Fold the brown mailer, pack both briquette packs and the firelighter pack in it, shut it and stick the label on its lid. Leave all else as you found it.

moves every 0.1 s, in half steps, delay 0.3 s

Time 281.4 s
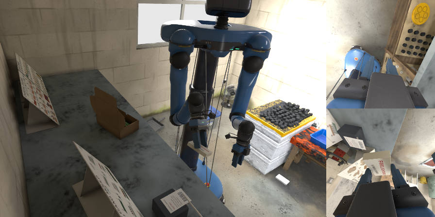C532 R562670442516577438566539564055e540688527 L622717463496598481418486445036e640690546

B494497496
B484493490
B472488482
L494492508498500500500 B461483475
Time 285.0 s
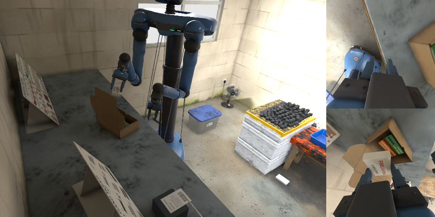C532 R436670574483576438590538522055e461688658 L499716561487598485401486494036e557690623

R512566434516462481500
R513564436514460480500
R515564437513460478500
R518566437513460476500
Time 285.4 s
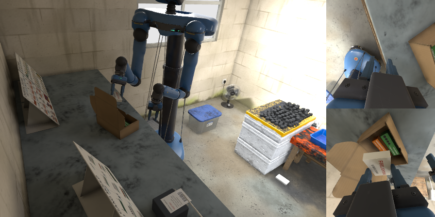C532 R439678565498581442588530538055e459687654 L500717561487598485401486494036e558690623

R519568444513460476500
R515566456511464477500
R509540476507478484500
R503512493
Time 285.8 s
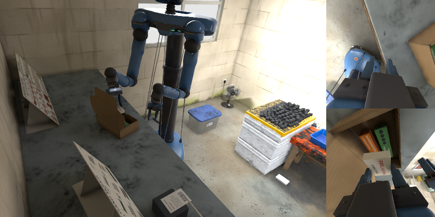C532 R442693551529585455575509566055e453682644 L499717561487598485401486494036e557690623

hold
hold
hold
hold
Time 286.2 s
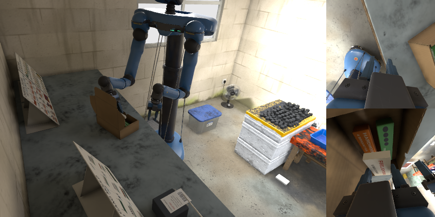C532 R443701546542583464566500575055e449678637 L499717561487598485401486494036e557690623

R499522498
R499542498
R500548500
R499544503
